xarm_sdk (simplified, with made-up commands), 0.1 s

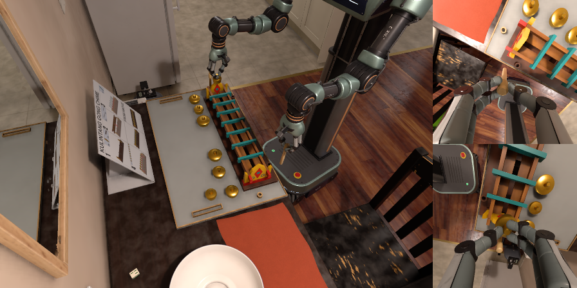R 503 -267 940, 3 0 -100, 100 6 3, 4, tips 0 -11 145, 12 11 145, -12 10 146. L 543 260 967, 0 0 -100, 18 -98 0, 6, tips 0 12 145, 12 -12 146, -12 -11 146. Base. Camera 1127 685 1800, -34 -53 -77, -84 54 0
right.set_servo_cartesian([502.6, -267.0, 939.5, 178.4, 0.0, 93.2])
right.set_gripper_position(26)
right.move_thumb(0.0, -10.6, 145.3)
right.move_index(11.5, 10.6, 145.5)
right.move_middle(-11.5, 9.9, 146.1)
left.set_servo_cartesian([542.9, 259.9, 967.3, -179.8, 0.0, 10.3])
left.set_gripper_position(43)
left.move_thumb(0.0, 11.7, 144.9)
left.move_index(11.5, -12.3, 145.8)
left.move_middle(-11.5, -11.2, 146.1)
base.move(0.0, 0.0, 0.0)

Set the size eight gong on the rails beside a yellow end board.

right.set_servo_cartesian([505.3, -243.8, 929.6, 178.4, 0.0, 94.7])
right.set_gripper_position(0)
right.move_thumb(0.0, 0.0, 140.8)
right.move_index(11.5, 0.8, 141.0)
right.move_middle(-11.5, 1.7, 143.0)
left.set_servo_cartesian([542.7, 260.0, 967.2, -179.8, 0.1, 10.3])
left.set_gripper_position(0)
left.move_thumb(0.0, -1.2, 139.0)
left.move_index(11.5, -0.7, 141.1)
left.move_middle(-11.5, 0.3, 141.2)
